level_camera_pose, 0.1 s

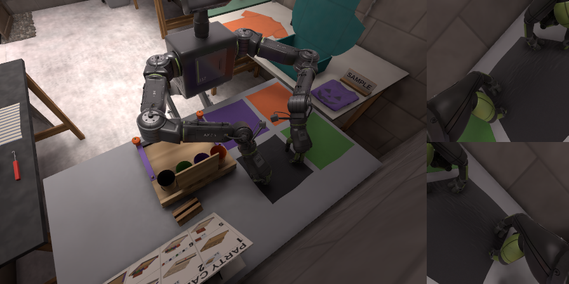R 187 710 320, 1 100 0, 69 0 -72, 35, tips 15 22 124, 24 73 125, 6 71 124, -10 40 61, -21 40 55. L 341 710 415, -1 100 -1, -28 1 96, 35, tips 15 -22 124, 23 -73 125, 6 -71 124, -10 -40 61, -21 -40 55. Base. Camera 725, 1 83 56, 100 -1 0
R547677330501600500569500428035t500500500i500500500m500500500r500500500l500500500 L585678354499600499472501596035t500500500i500500500m500500500r500500500l500500500 B500500500

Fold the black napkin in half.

R547679330500600500569500428018t501510498i500495499m500497499r500500497l500500499 L585679354499600499472501596023t501492499i500505499m500502500r500499498l500500499
